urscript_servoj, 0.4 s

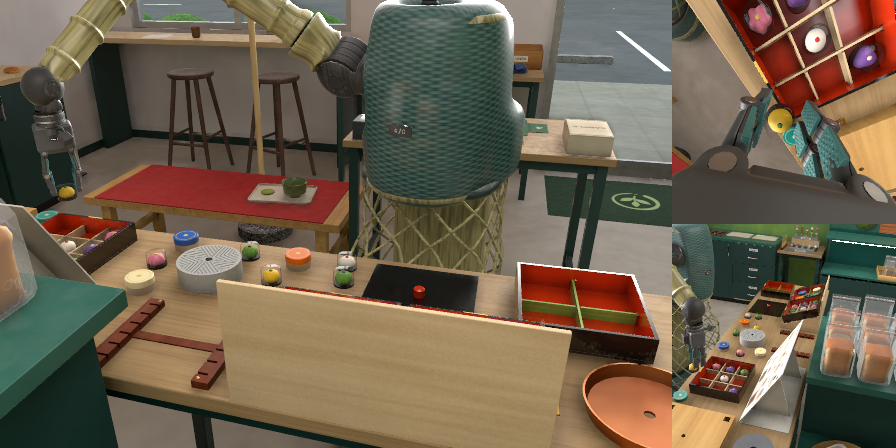R joints 150 44 -11 93 -41 -51 -65, 664 -662 978, -1 0 -100, 85 -53 -1, 41. Torso joints 645. Base. Camera 1460 552 1460, -78 -46 -42, -50 87 -1
servoj([2.6175, 0.7734, -0.1859, 1.6253, -0.7159, -0.8900, -1.1323])
rq_move(161)
set_torso([0.645])
set_base([0.000, 0.000, 0.0000])

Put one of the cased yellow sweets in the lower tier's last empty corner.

servoj([2.5088, 0.7656, -0.1219, 1.5652, -0.6986, -0.8682, -1.1301])
rq_move(169)
set_base([0.000, 0.000, 0.0001])
